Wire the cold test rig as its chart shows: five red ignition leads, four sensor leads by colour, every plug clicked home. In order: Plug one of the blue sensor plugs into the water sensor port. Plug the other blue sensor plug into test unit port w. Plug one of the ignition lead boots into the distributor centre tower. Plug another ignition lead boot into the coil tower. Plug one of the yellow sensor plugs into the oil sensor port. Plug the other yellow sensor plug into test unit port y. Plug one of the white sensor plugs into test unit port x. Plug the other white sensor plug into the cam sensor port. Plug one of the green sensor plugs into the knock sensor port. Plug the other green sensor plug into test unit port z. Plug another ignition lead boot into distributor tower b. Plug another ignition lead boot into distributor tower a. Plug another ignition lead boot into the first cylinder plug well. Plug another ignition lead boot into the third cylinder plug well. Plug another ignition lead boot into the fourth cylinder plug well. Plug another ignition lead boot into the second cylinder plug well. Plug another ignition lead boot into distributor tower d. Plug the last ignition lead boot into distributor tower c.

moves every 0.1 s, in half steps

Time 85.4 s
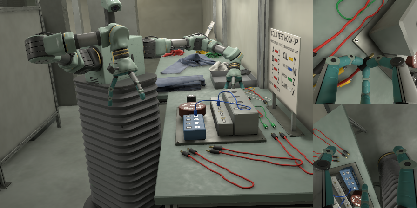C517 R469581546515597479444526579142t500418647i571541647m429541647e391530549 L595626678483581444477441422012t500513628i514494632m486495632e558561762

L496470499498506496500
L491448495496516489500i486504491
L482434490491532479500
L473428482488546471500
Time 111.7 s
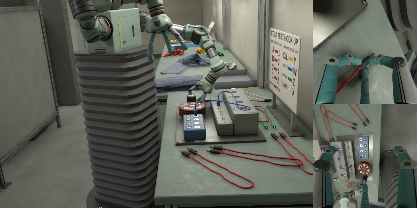C517 R508547584521597484424526559142t500418647i571541647m429541647e431496564 L543637696443581515421441519018t500517633i515492633m485492633e559548743

L497506503t500500499i499500499m501500499
L497508503t500497498i495502497m505502496
L497510503
Li496501498
L496506505m504501498
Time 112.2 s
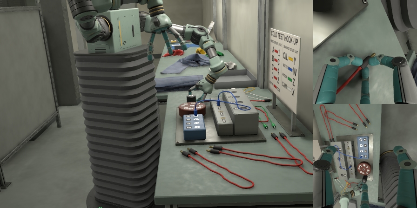C517 R508547584521597484424526559142t500418647i571541647m429541647e432496564 L543637696443581515421441520016t500518632i514493632m486493632e559549743

L496498505
L496488505
L497476503
L497462503m504502498
L497452503t500499499i495502497m505502497
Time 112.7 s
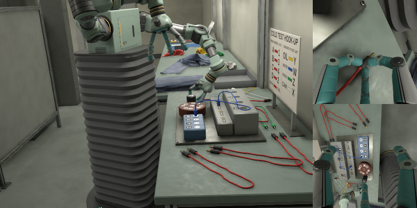C517 R508547584520597485424526559142t500418647i571541647m429541647e432496564 L543634696443581515421441519014t500515631i514493632m486493632e559547744

L497450503t500499499m506502496
L497454503t500498499i494502496m507502496
L499462502i493502496m508503496
L499474502t500498499i492503496m508503495
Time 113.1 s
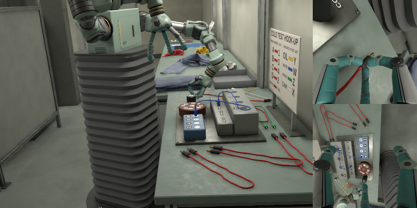C517 R508547584521597484424526559142t500418647i571541647m429541647e431496564 L543627696443581515421441519013t500514630i514494631m487494632e560542746

Lt500498499i491503495m509503495
Lt500497499m510503494
Li490503493m511503493
Lt500497499i489504493
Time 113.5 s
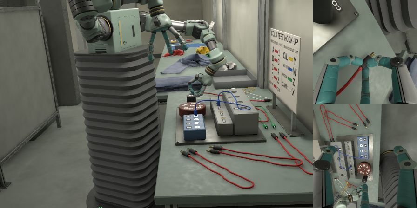C517 R508547584521597484424526559142t500418647i571541647m429541647e431496564 L543626696443581515421441519012t500513630i514494632m487494632e561541746

Lt500497498i488504492m512504491
Lm513505491
Li487504492
Lm513504491
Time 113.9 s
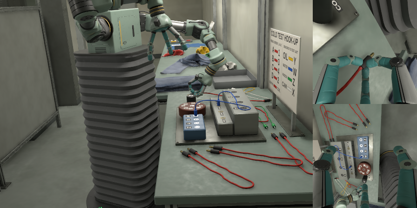C517 R508547584521597484424526559142t500418647i571541647m429541647e431496564 L543626696443581515421441519012t500512629i514494632m487494632e561541746

Lt500498500i487504491
Lm514504490
Lt500499500i487503491
Lt500499500
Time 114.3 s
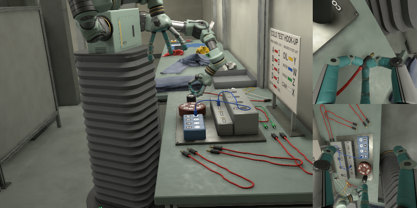C517 R508547584521597484424526559142t500418647i571541647m429541647e431496564 L543626696443581515421441519011t500511629i514494632m487494632e561541746

Lm514503490
Li486503491
hold
Lt500500501m515503490
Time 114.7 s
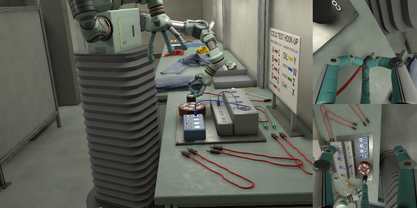C517 R508547584521597484424526559142t500418647i571541647m429541647e431496564 L543626696443581515421441519011t500511629i514494631m487494632e561541746

hold
Li486502490
hold
hold
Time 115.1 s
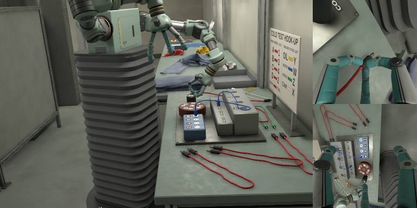C517 R508547584521597484424526559142t500418647i571541647m429541647e431496564 L543626696443581515421441519011t500511629i514494631m487494632e561541746

Li485502490
Lt500501501
Lm516502489
hold
L499484502498500499500t500501502
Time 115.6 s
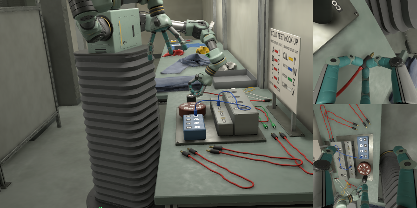C517 R508547584521597484424526559142t500418647i571541647m429541647e431496564 L543626696443581515421441519011t500511629i514494631m487494632e561541746

L498462499495502496500
L496430486489504488500
L492404469481506476500m515502490
L486392451474510465500
